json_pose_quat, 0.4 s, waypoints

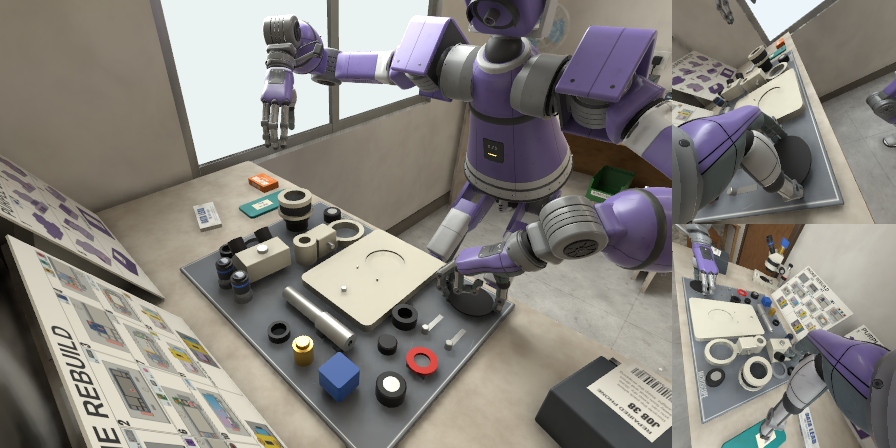R 445 -311 218, 0 0 -100, 76 65 0, 96, tips 15 -12 123, 21 106 124, 4 106 125, -13 107 122. L 415 175 26, 0 0 -100, -26 97 0, 74, tips 15 -2 125, 24 -90 126, 6 -91 125, -10 -40 63. Base. Camera 932 361 514, -58 -60 -55, -72 69 -1
{"right": {"position": [0.445, -0.311, 0.218], "rotation": [0.001, 0.421, 0.907, -0.001], "gripper": 0.096, "thumb": [0.015, -0.012, 0.123], "index": [0.021, 0.106, 0.124], "middle": [0.004, 0.106, 0.125], "ring": [-0.013, 0.107, 0.122]}, "left": {"position": [0.415, 0.175, 0.026], "rotation": [0.001, -0.131, 0.991, 0.001], "gripper": 0.074, "thumb": [0.015, -0.002, 0.125], "index": [0.024, -0.090, 0.126], "middle": [0.006, -0.091, 0.125], "ring": [-0.010, -0.040, 0.063]}, "base": [0.000, 0.000, 0.000]}

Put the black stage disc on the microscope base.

{"left": {"position": [0.415, 0.175, 0.028], "gripper": 0.059, "thumb": [0.015, -0.012, 0.126], "index": [0.023, -0.085, 0.126], "middle": [0.006, -0.085, 0.125], "ring": [-0.010, -0.041, 0.059]}}
